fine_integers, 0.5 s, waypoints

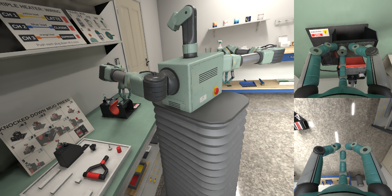R 105 -587 978, 0 0 -100, 100 -6 0, 14, tips 0 -15 147, 13 8 146, -13 7 146. L 614 78 965, 0 0 -100, -83 56 0, 33, tips 0 25 147, 21 -12 146, -21 -12 146. Base. Camera -376 556 1372, 76 -53 -38, -62 -77 -15
10465,-58724,97785,-22841,-21547,12,1412,0,-1532,14689,1287,750,14641,-1295,749,14642,61397,7780,96454,14676,-27759,-73,3299,0,2474,14671,2117,-1238,14634,-2099,-1209,14612,0,0,0

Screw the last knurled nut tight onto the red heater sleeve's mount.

10471,-58725,97783,-22837,-21543,7,1432,0,-1522,14688,1320,809,14669,-1327,806,14670,61333,7737,96412,8341,-30321,10,513,0,1410,14393,1216,-704,14379,-1260,-696,14353,7,-7,0
